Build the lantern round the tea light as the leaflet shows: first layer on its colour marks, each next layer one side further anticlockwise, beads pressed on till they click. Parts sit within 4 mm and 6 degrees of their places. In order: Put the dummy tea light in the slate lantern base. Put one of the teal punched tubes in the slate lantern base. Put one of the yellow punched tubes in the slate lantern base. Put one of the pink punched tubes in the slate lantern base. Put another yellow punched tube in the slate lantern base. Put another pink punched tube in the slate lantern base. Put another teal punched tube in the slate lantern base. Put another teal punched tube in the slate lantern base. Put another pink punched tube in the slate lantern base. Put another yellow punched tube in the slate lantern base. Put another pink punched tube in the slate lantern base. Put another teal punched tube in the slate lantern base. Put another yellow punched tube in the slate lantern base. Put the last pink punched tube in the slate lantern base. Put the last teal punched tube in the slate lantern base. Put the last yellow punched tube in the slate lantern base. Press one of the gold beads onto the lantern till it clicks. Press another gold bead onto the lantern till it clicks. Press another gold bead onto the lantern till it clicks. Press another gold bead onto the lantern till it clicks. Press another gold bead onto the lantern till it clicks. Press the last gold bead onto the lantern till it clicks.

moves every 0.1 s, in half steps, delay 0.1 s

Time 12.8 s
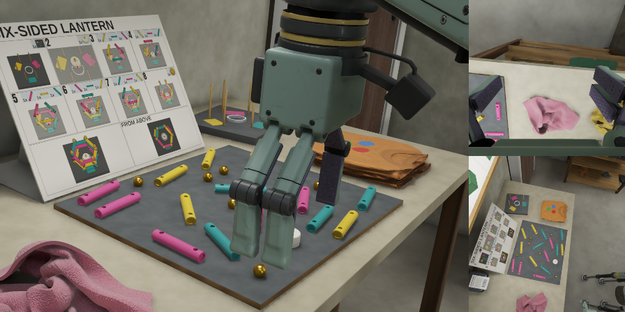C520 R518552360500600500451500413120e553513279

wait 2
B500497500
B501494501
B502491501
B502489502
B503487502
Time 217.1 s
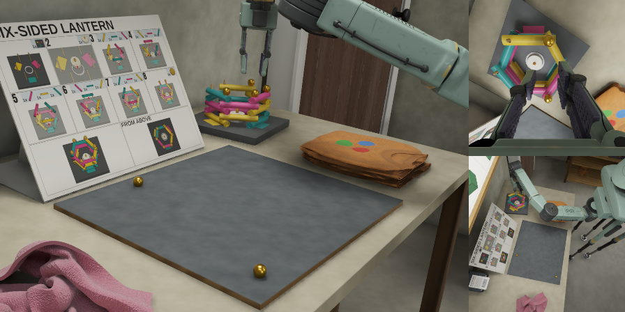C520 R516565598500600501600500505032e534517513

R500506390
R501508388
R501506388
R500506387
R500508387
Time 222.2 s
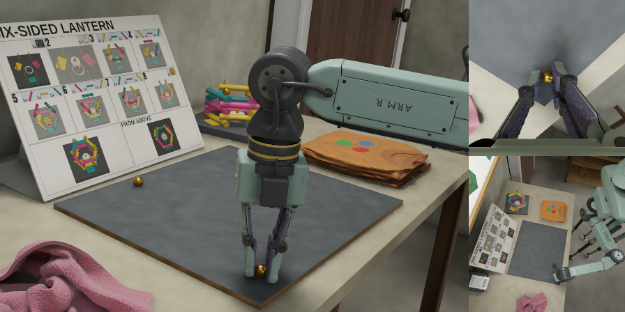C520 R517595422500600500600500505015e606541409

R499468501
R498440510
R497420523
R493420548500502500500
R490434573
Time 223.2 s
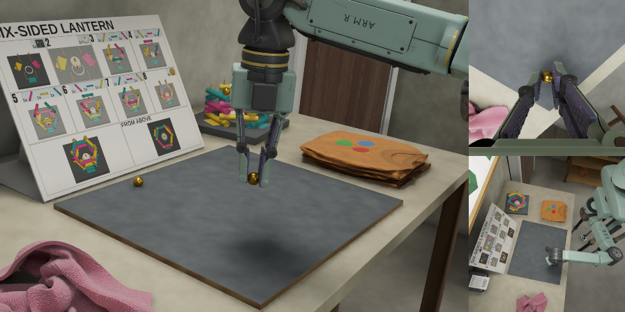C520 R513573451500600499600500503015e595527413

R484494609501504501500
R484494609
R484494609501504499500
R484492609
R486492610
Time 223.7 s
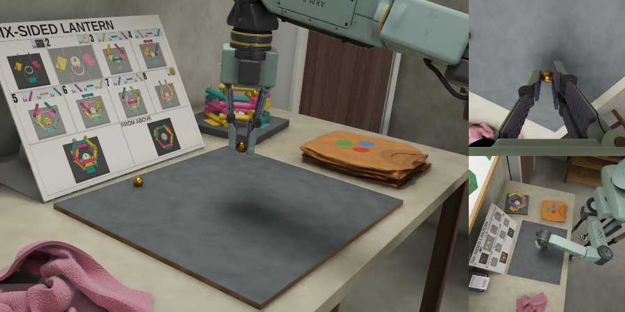C520 R509571480500600499600500499015e578523421

R486492607501502501500
R484494609501504501500
R485494606500504500500
R483494607500504500500
R484492609501504501500
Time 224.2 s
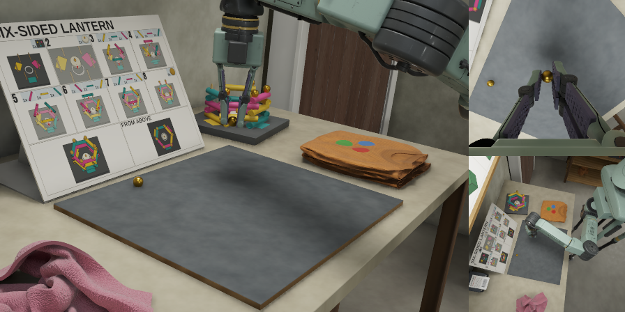C520 R505569509501600499600499497015e560518436

R484492609
R486492607501502501500
R486494607501504501500
R484494609
R483492610501502501500
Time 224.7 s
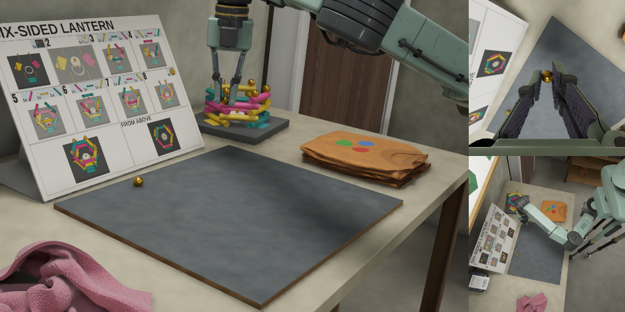C520 R501568538500600500600500494015e544516457

R484492609500504500500
R484494609
R484494609501504501500
R484494609
R484494609501502501500
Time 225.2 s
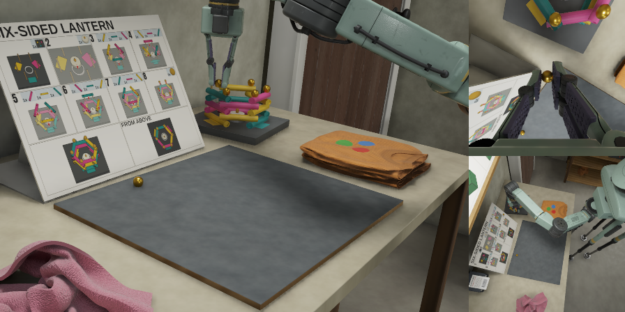C520 R496565568501600499600499491015e535516484

R483494607501504501500
R485502603
R488510592
R491520563501502501500
R494524531
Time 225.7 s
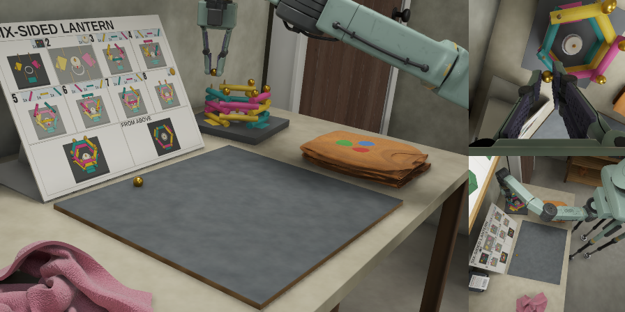C520 R493566594501600500599499489015e534519514

R494516508
hold
hold
hold
R500506500
R499514501
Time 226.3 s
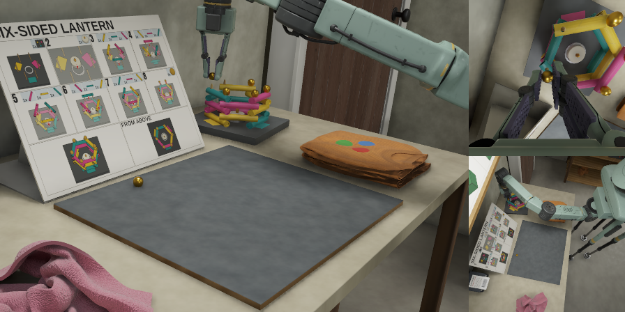C520 R492569597500600500599500488015e534521518

R499520501
R499522501
R500522500
R499520501
R499518501
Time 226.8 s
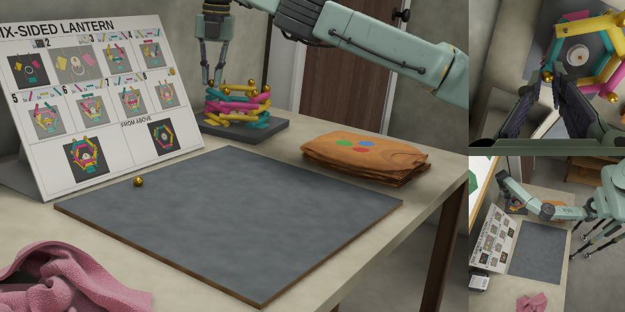C520 R492574597500600500599500488015e533523517

R497524503
R497528503
R497530503
hold
hold
R497532503
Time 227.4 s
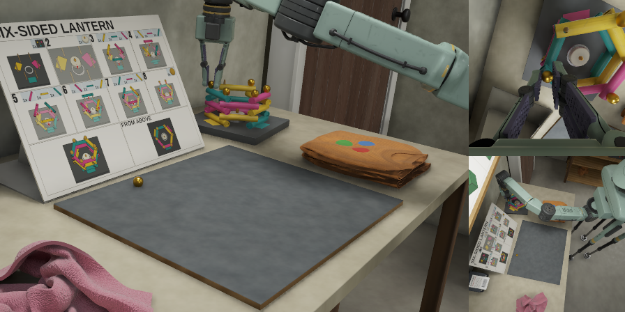C520 R492574597500600501599500488015e533524517

R496534504
R496534504
R496536504
hold
hold
R497516503
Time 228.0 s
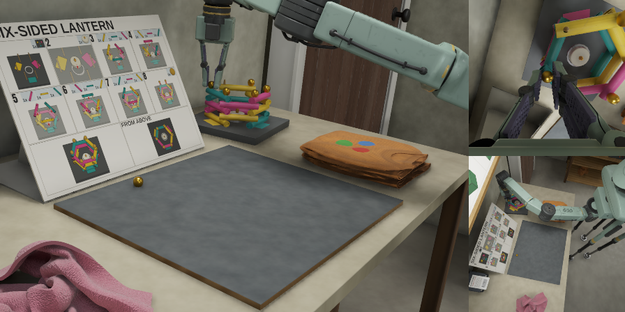C520 R492574597500600501599500488015e533524517

R499500501
R499496501
R501494501
hold
hold
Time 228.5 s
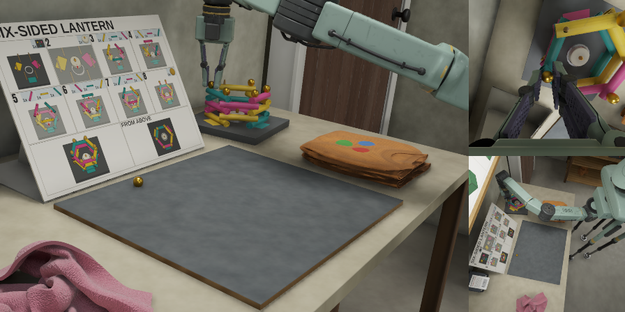C520 R492574597500600500599500488015e533524517

R500500500
hold
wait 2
R500500500500500500510
hold
hold
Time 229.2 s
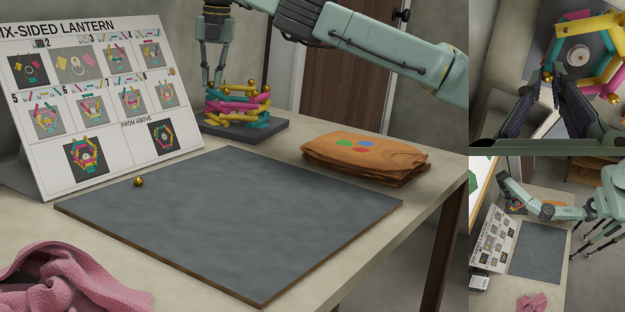C520 R492574597500600500599500488016e533523517

hold
R500494500499500499506
R500480500
R502466490
R504458469501504501500
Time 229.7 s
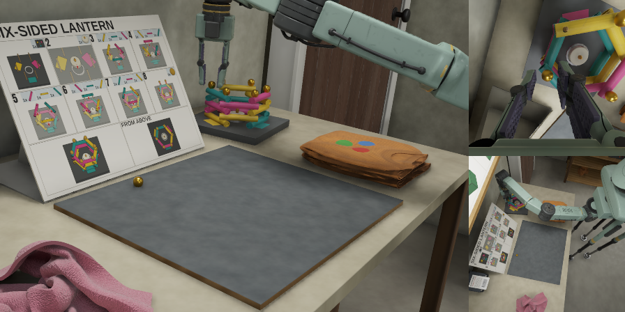C520 R492572597501600500599499488032e534523518

R509464442500506500500
R512480414500508500500
R514494399500512500500
R514504393499512499500
R511508393499512499500
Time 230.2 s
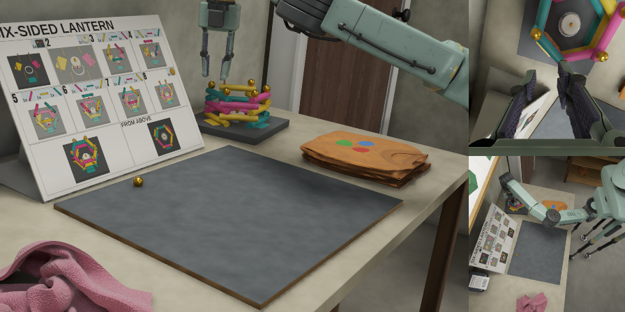C520 R494565580499600500598501482032e533517499

R504510394499512499500
R496512391500514497500
R487512391500514497500
R480512395499514499500
R473512396499514499500
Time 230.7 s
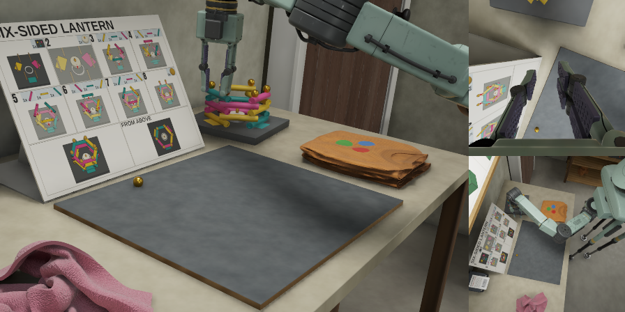C520 R495567551500600500596500470032e537518472

R466512397500516500500
R460514400500516500500
R454514403499514499500
R452512405499514499500
R447512404499516501500
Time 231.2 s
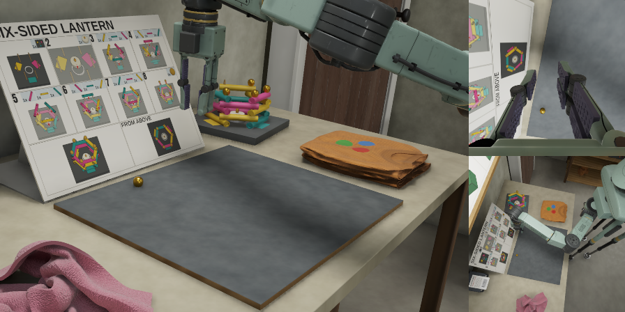C520 R486571524500600500590500457032e543522455

R447512407499516501500
R449516408500516500500
R449524411500514500500
R454536420499512501500
R463554438499510501500
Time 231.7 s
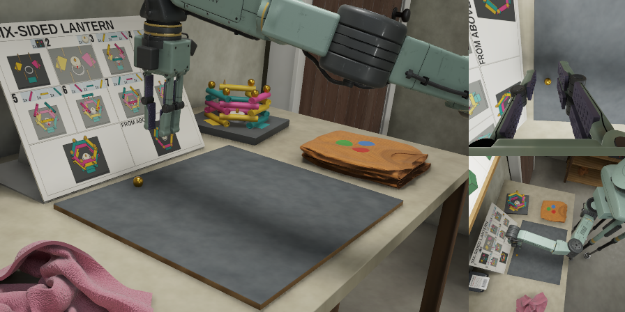C520 R472575499501600501583500445032e545528448

R476564457499508501500
R486552480
R496532496
R501514501
hold
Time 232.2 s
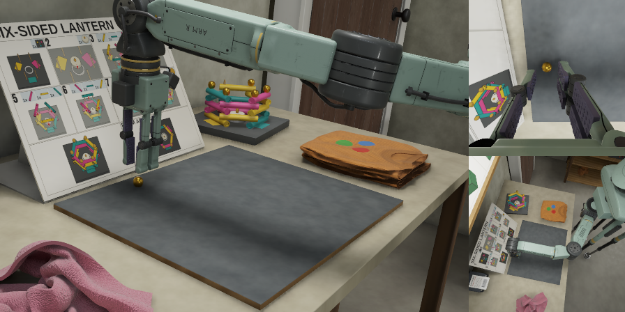C520 R466588489500600500580500440032e545534446

hold
R500516503
R500530503500500500490
R501536501
R500530500
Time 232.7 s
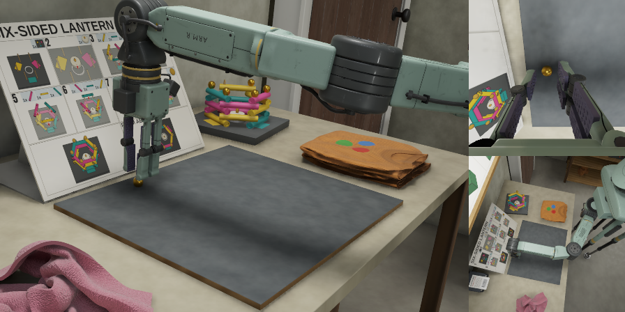C520 R466591489500600500580500440031e545536446

R500516500
hold
hold
R500500500500500500478
hold
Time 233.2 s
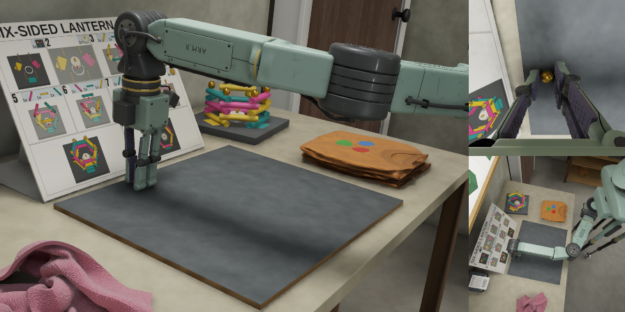C520 R466595489500600500580500440022e545538445

hold
hold
hold
hold
hold
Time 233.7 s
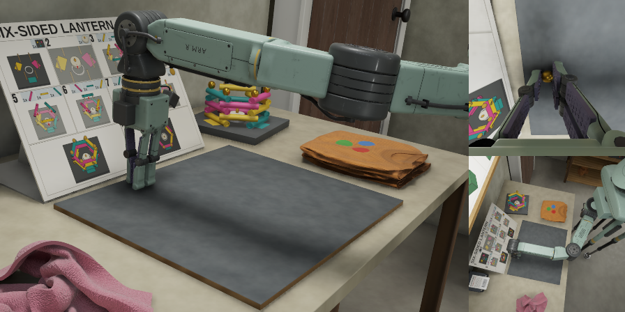C520 R466595489500600500580500440016e545538445

hold
R500486500
R500466500
R501436504
R505414511
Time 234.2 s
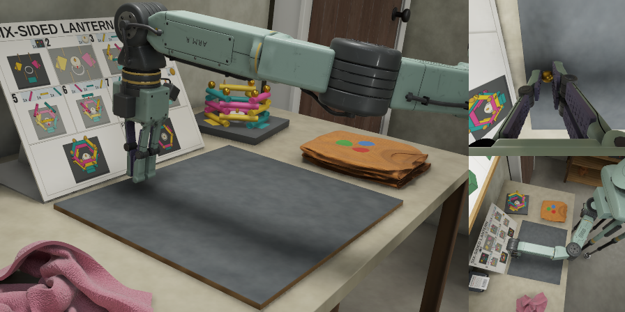C520 R466591489500600500580500440015e545536446

R516412534
R528424559
R538448580
R544470590
R547484599
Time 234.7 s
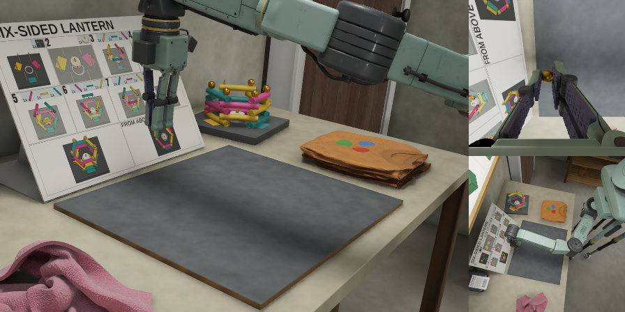C520 R472572501500600499580500440015e545526450

R547490599
R547492602
R545492603
R544494604
R541494602
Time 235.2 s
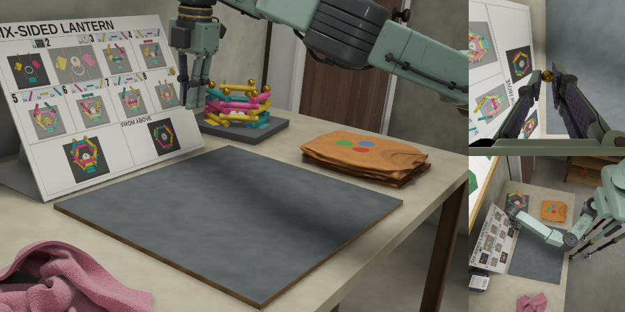C520 R484569528500600499580500440015e541522459

R541492602
R538492604
R535492607
R533494607
R528492608
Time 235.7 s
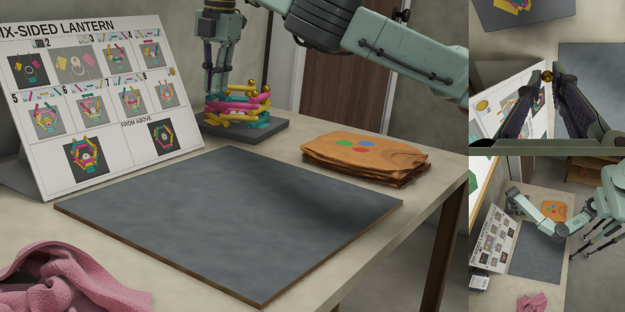C520 R495567558500600499580499440015e535520476

R523492608
R516492609
R507494609
R501494609
R499496612
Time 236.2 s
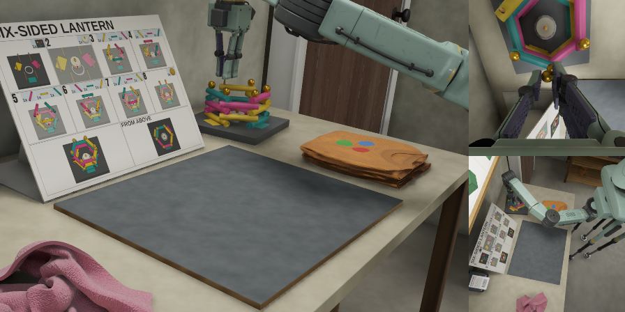C520 R500565588501600499580499440015e533519502

R499502606
R500510596
R497520564
R498524532
R497516511
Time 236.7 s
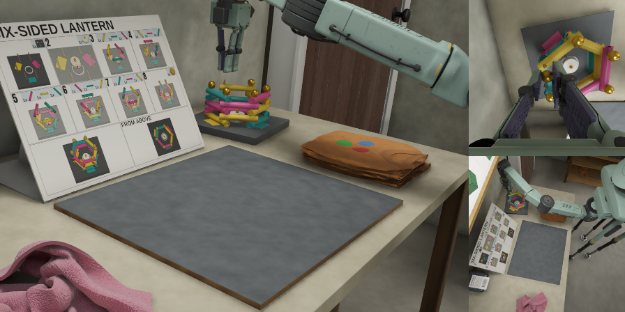C520 R500567611500600499580499440015e538522530

R499506501
hold
R499500499
R500500500
R500508500
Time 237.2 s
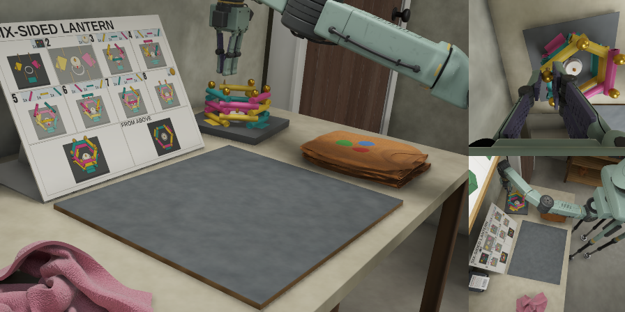C520 R499569612500600500580500440015e538523531

R499514499
R499520499
R500520500
R500522500
R500522500
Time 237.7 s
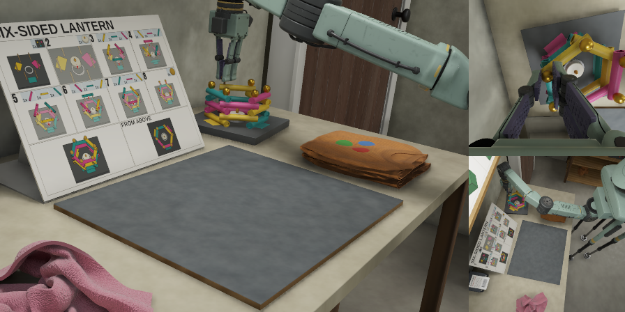C520 R499573611500600500580500440015e537525531

R499520501
R499524501
R497528503
R497530503
hold
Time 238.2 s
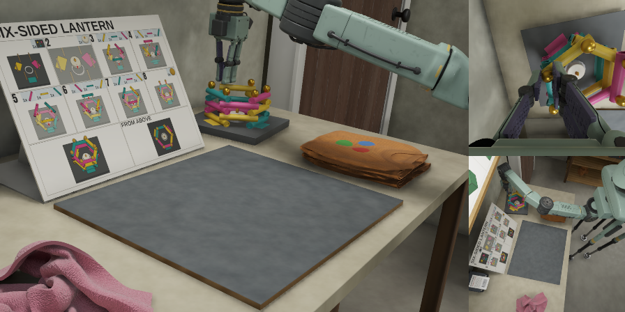C520 R499574612500600500580501440015e537526530

hold
R497512500
R499496499
R500494500
hold
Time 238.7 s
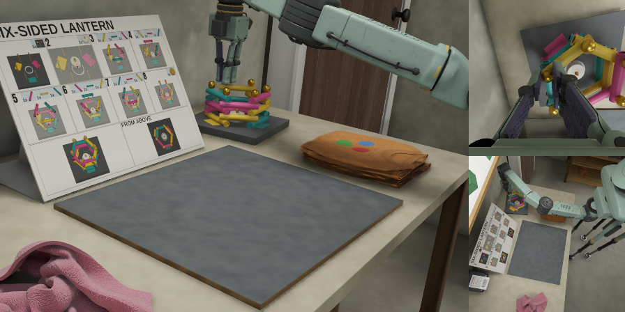C520 R499574612500600500580500440015e537526530

hold
R500498500
hold
hold
hold
R500500500
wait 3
R500500500500500500510
hold
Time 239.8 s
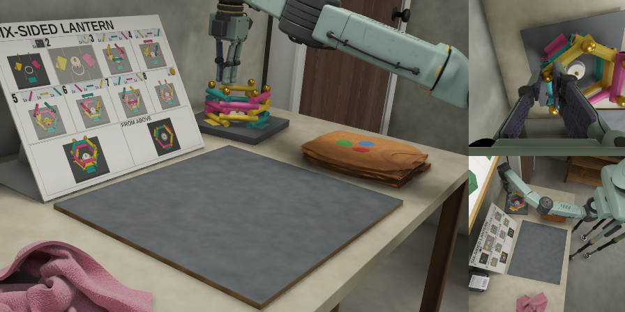C520 R499574612500600500580500440015e537526530

hold
hold
R500496500
R500480500
R503462497
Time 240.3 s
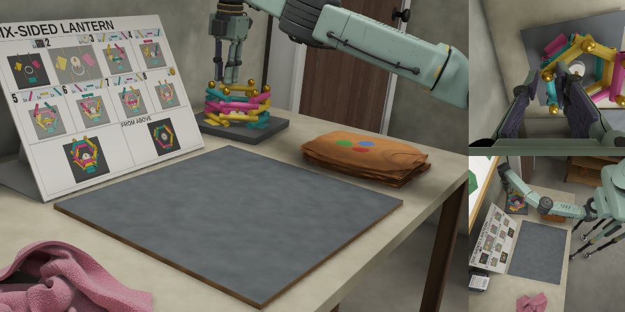C520 R499573611500600500580500440025e537526530

R512446492
R525442482500502500540
R552452465500506500540
R575466448500510500540
R587478437500512500539
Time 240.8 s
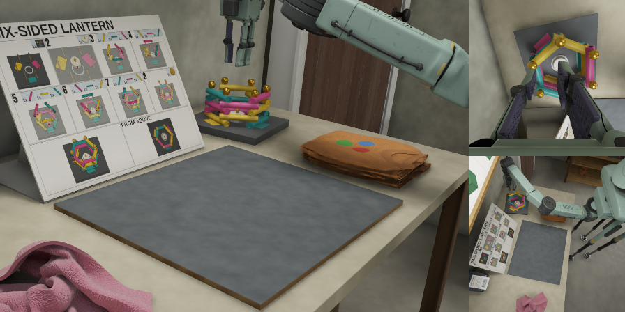C520 R507560606499600500578501438035e537519525

R591486436500510497500
R592490437500510497500
R589492437499512499500
R589492437497512497500
R592490437499510496500
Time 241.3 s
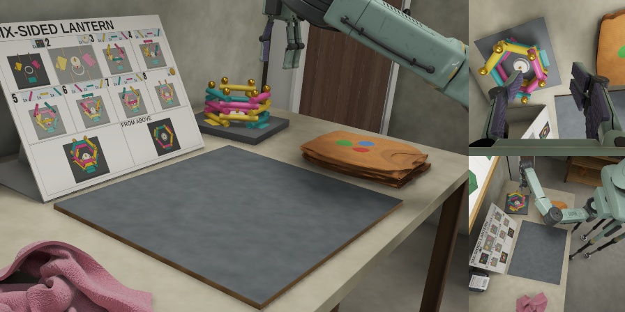C520 R531557589498600501571502430070e535513502

R592490437500510497500
R589490437499510499500
R592492437497512497500
R591492439499512496500
R586492440500510497500
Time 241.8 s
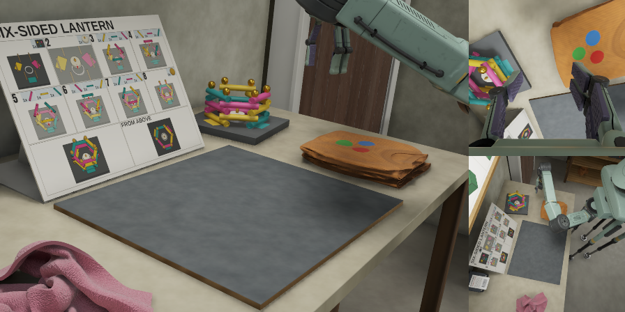C520 R556555573499600500564501423070e537509487

R579492444499510499500
R559492461
R536496477499504499500
hold
R504500496
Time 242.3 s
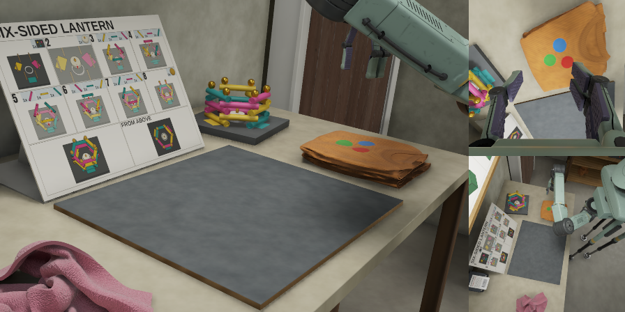C520 R571553562499600500559501419070e540508479

hold
R500500500
hold
hold
hold
hold
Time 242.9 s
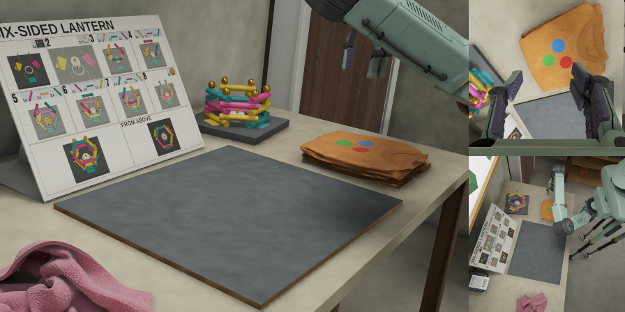C520 R571553562500600500559500419070e540508479

hold
hold
hold
hold
hold
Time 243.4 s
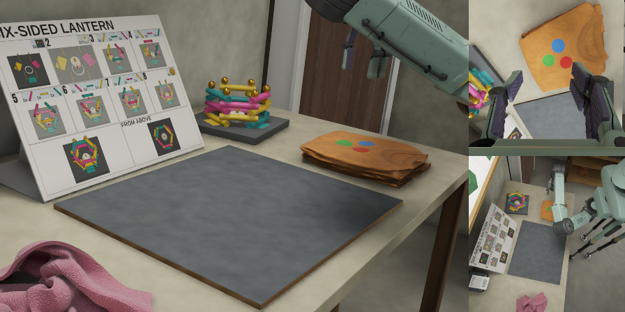C520 R571553562500600500559500419070e540508479

done
